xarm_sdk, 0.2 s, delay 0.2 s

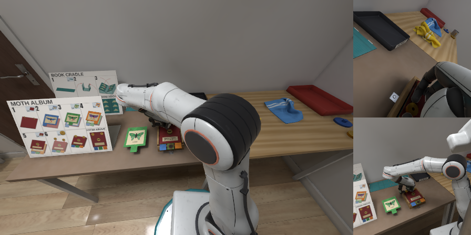R 485 267 60, 3 1 -100, 26 -96 0, 15, tips 29 40 155, 25 90 155, 9 63 91, -14 60 81, -31 59 73. Base. Camera 22 163 594, 71 4 -70, 6 -100 0
arm.set_servo_cartesian([484.6, 266.7, 59.7, -179.9, -1.7, 15.2])
arm.set_gripper_position(94)
arm.move_thumb(29.4, 40.2, 154.8)
arm.move_index(25.2, 89.8, 155.3)
arm.move_middle(9.1, 63.3, 90.9)
arm.move_ring(-13.8, 59.5, 80.8)
arm.move_little(-31.4, 59.4, 73.1)
base.move(0.0, 0.0, 0.0)

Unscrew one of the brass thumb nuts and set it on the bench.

arm.set_servo_cartesian([485.1, 268.7, 56.8, -179.7, -0.5, -23.9])
arm.set_gripper_position(18)
arm.move_thumb(25.2, 50.2, 151.4)
arm.move_index(26.0, 83.0, 153.2)
arm.move_middle(9.1, 61.3, 99.4)
arm.move_ring(-13.7, 57.8, 87.8)
arm.move_little(-29.6, 56.7, 79.6)
base.move(-0.2, -0.2, 0.0)
